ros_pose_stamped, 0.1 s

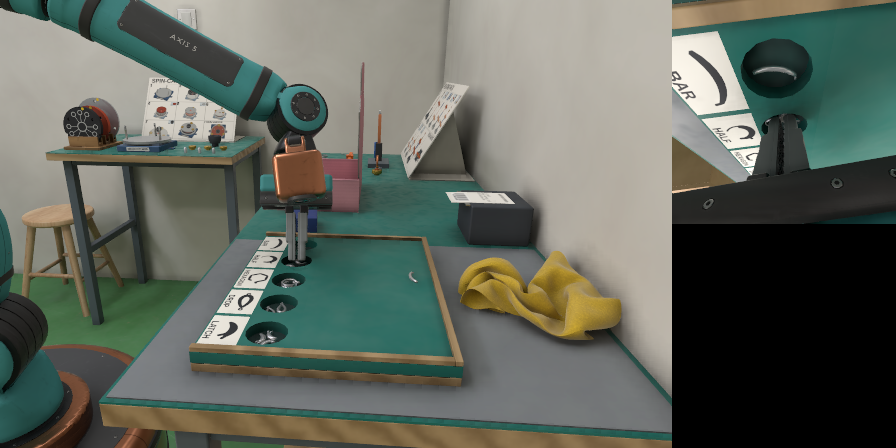R 556 192 33, 20 -43 -88, 90 44 0, 3. Camera 870 -389 303, -37 87 -32, 92 40 1
pose: {position: {x: 0.5556, y: 0.1923, z: 0.0328}, orientation: {x: 0.513, y: 0.823, z: -0.131, w: 0.206}}
gripper: {position: 0.0033}

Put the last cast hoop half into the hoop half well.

pose: {position: {x: 0.5553, y: 0.1922, z: 0.0286}, orientation: {x: 0.513, y: 0.823, z: -0.131, w: 0.206}}
gripper: {position: 0.0054}
